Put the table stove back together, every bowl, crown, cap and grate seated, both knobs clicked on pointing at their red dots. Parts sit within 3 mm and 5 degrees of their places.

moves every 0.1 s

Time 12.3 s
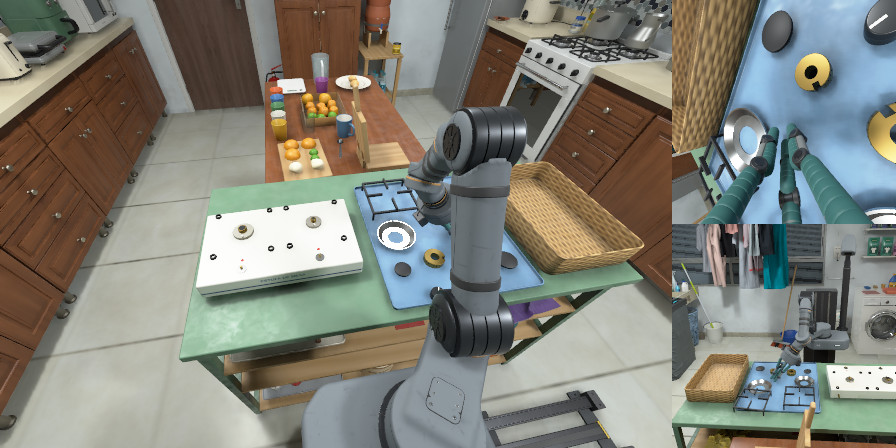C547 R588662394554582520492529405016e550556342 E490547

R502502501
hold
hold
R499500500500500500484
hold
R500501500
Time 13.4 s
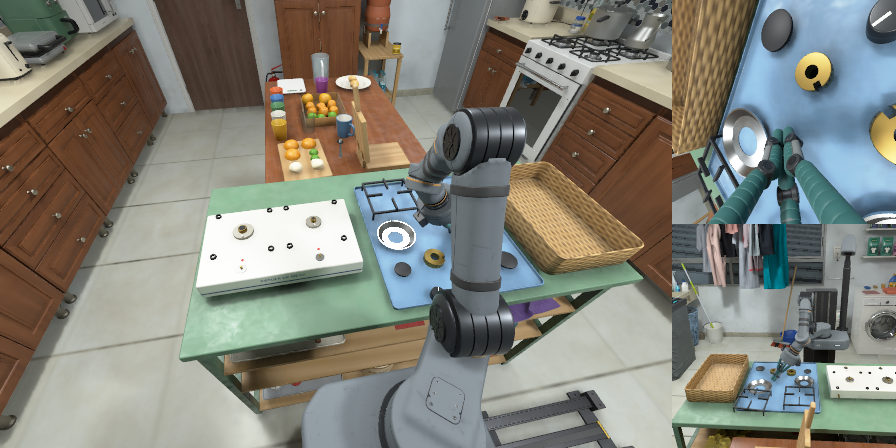C547 R588663394554582520492529405002e551557342 E490547

R497495499
R494491498
R490486497
R488483500499500500514
R486483513499499500500
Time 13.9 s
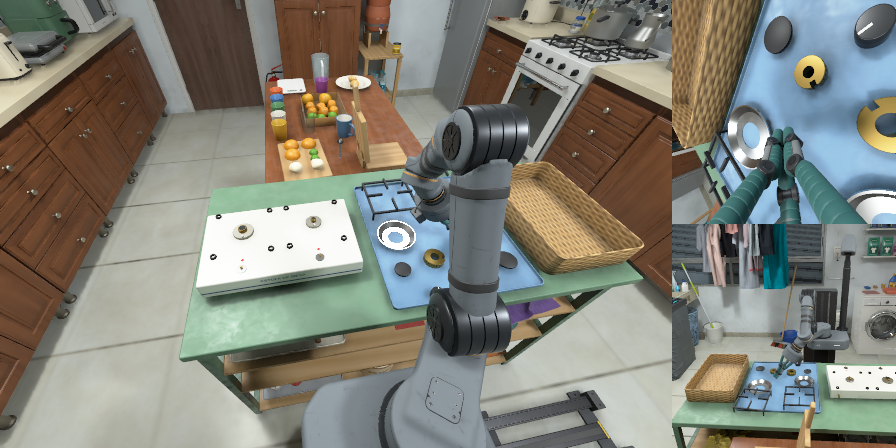C547 R585657394553582520492529405003e548554339 E490547

R486486526500498500500
R488491530500498500500
R493496525500498500500
R498502516
R503506508
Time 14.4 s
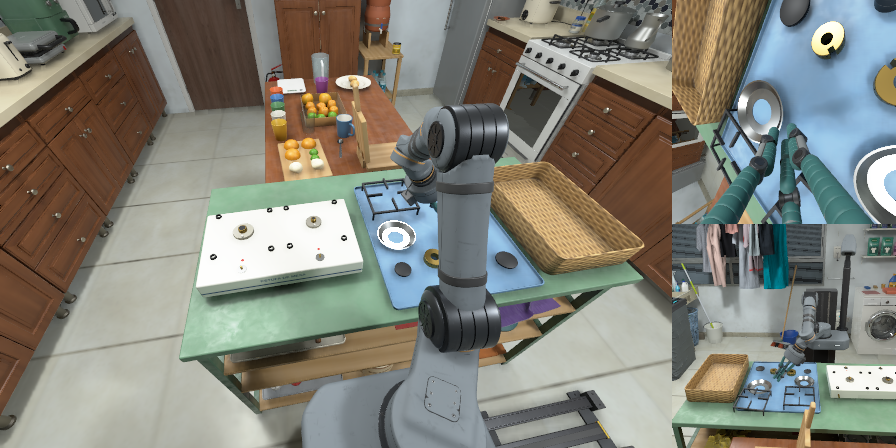C547 R580653405553582521495528404016e545556344 E490547

R504505503501499499500
R503503501
hold
hold
hold
R501501501
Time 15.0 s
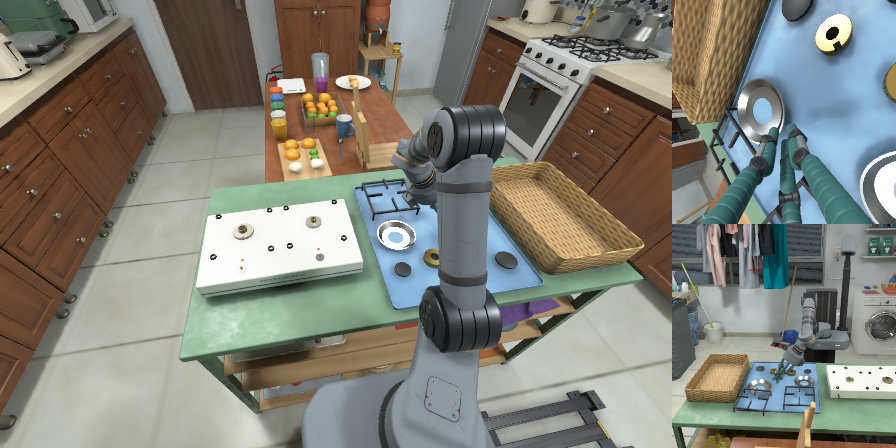C547 R581655407553582522496529404016e545557345 E490547

R502503503
R504506504
R505507503
R505508502
R505508502
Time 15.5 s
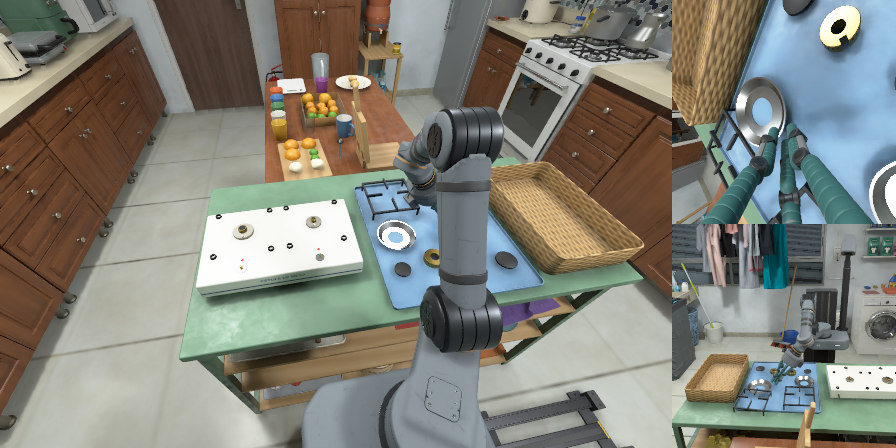C547 R583658408553582522496529404016e546559348 E490547

R505508502
R505507502
R505506502
R504506502
R502504501
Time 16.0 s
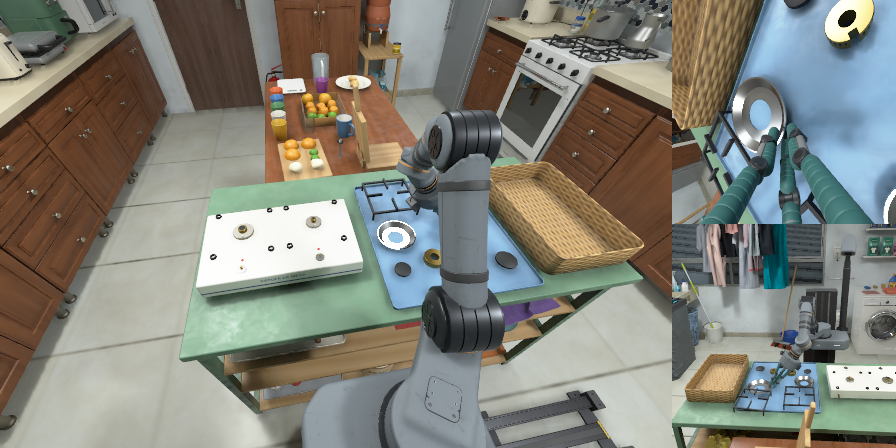C547 R585662409553582522496529404016e548561350 E490547

R501502501
hold
hold
R500500500499500501484
hold
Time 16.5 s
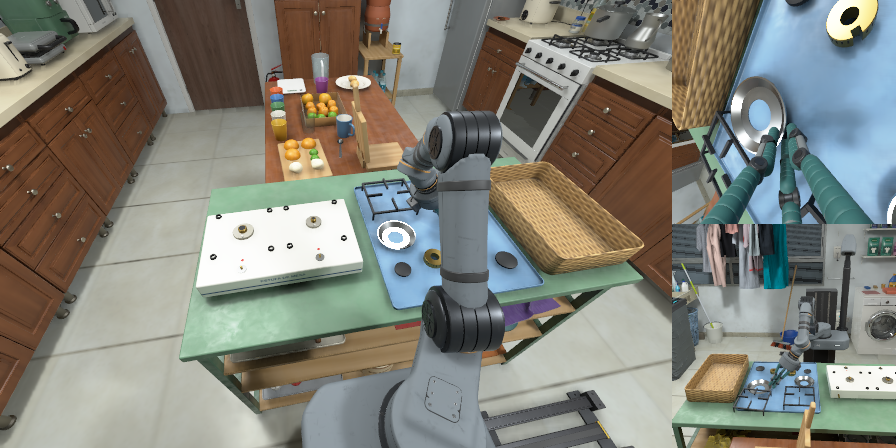C547 R586663410552582522495528404014e548562350 E490547

R500500500500500500500
hold
hold
hold
hold
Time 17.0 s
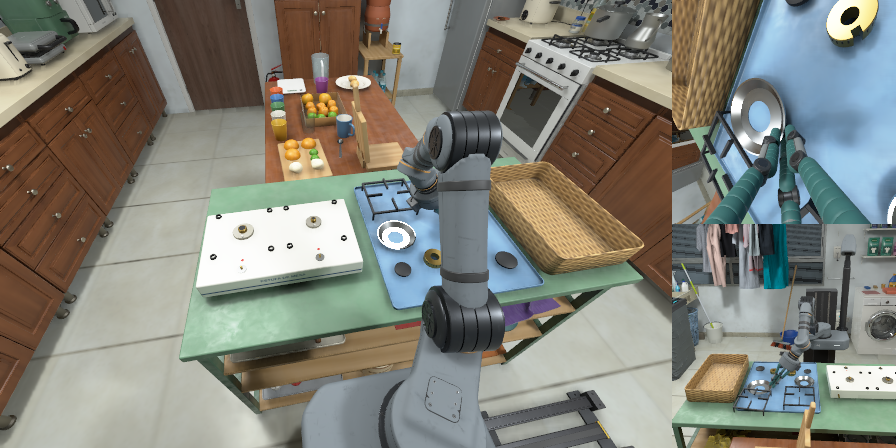C547 R586663410553582522496529404010e548562350 E490547

hold
R500495500
R500488500
R500477500
R500469500
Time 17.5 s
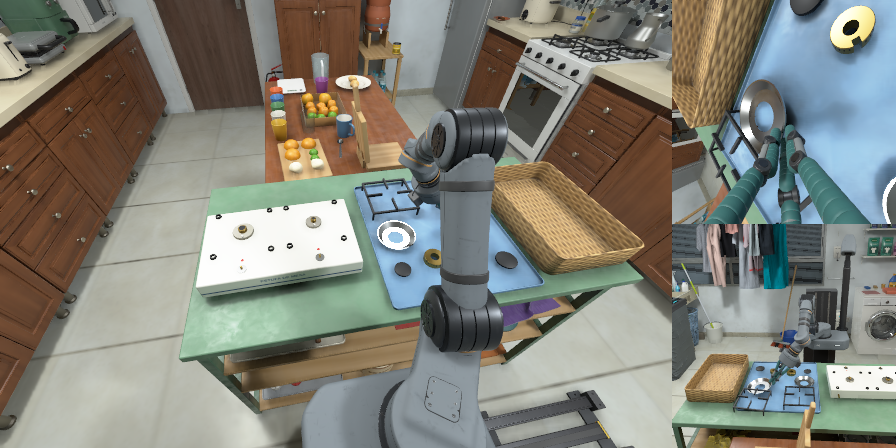C547 R586656409552582522496528404009e548559348 E490547

R500464500
R498460500
R487460496501498499500
R474463492501495498500e491486474
R459468486501492497500
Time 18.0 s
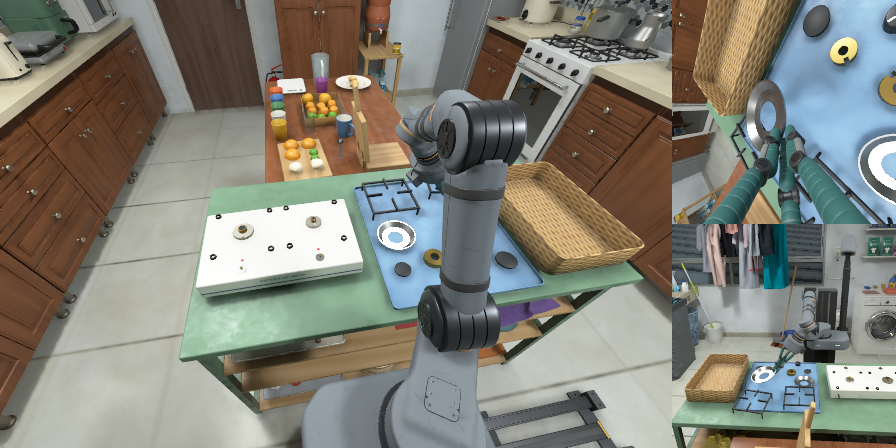C547 R578635407552581525501529404009e546552337 E490547

R449474482501489498500
R442479481501484498500
R441484480501481497500
R439489480501479498500
R439492480501479498500
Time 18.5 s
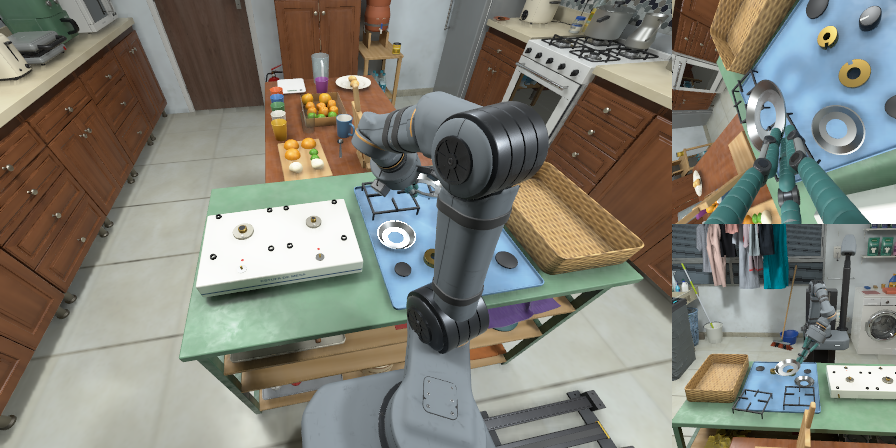C547 R547626397544578544533532411009e538545318 E490547

R438495480501478498500
R437497480501478499500
R437498480500478500500
R437499480500478500500
R436501480500478500500
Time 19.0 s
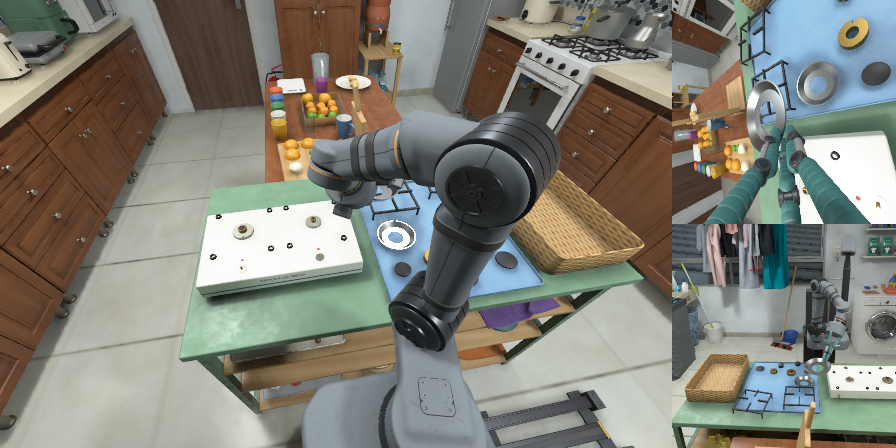C547 R513624386524576560566532432009e536544307 E490547

R436503479500478500500
R436504479500478500500
R436505479501477500500
R437505479501477500500
R436506478502477501500
